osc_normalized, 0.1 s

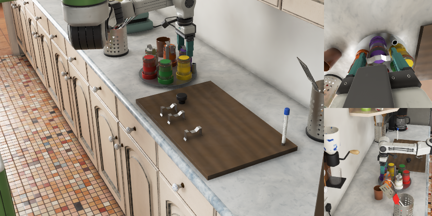R 844 330 996, 0 1 -100, -3 -100 -1, 75. Base. Camera -71 -1427 1824, 36 79 -49, 90 -43 -3

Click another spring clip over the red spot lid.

[0.001, 0.000, 0.016, 0.000, 0.000, 0.000, -0.60, 0.000, 0.000, 0.000]
